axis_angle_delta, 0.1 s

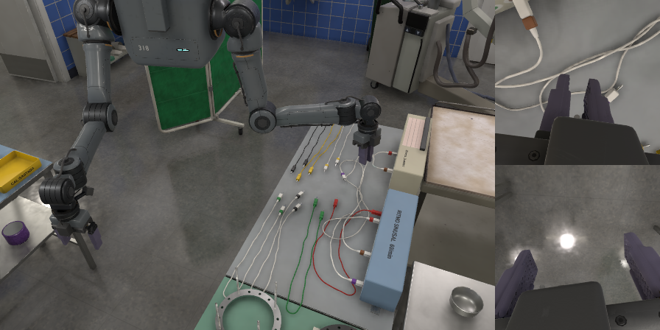R 585 -148 101, 0 0 -100, 0 -100 0, 94. L 45 695 87, 9 10 -99, 72 -69 0, 18. Base. Camera 1197 503 996, -75 -17 -65, -19 98 -3

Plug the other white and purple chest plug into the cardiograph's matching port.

right position: 0.0 0.0 0.0
left position: 0.3 -2.0 -0.1; rotation: -0.01 -0.01 -1.00 8.5
base: 0.0 0.0 0.0
